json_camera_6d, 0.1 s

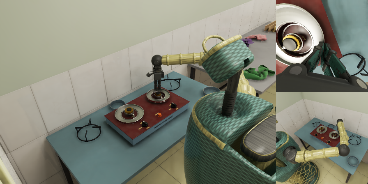R 154 -37 1770, 6 83 56, 3 -56 83, 4. Base. Camera 1080, -6 -83 -56
{"arm": {"position": [0.154, -0.037, 1.770], "rotation": [-0.998, 0.033, 0.058, 0.030, -0.559, 0.829], "gripper": 0.004}, "base": [0.000, 0.000, 0.000]}

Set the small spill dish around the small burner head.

{"arm": {"position": [0.154, -0.034, 1.771], "rotation": [-0.998, 0.033, 0.057, 0.029, -0.560, 0.828], "gripper": 0.000}, "base": [0.000, 0.000, -0.001]}
